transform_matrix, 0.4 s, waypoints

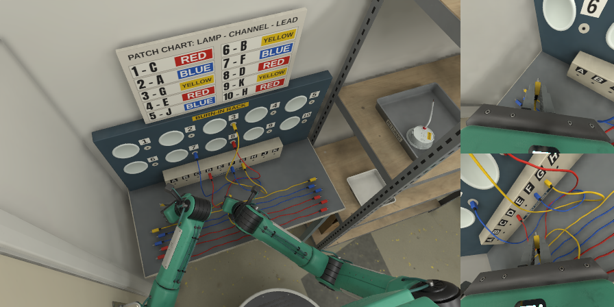R 600 69 904, 66 6 -75, -42 -80 -44, 11. L 630 310 947, 45 51 -73, 47 -83 -29, 11. Base. Camera 211 209 2031, 45 -16 -88, -32 -95 1
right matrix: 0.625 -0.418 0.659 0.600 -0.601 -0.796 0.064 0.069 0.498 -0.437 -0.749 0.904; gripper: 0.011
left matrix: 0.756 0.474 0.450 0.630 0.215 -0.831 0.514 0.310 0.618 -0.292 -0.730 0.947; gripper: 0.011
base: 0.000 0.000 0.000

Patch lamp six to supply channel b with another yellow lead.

right matrix: 0.660 -0.351 0.664 0.599 -0.565 -0.814 0.131 0.091 0.495 -0.462 -0.736 0.904; gripper: 0.000
left matrix: 0.778 0.403 0.482 0.636 0.175 -0.876 0.450 0.306 0.603 -0.266 -0.752 0.950; gripper: 0.000
base: 0.000 -0.001 -0.001
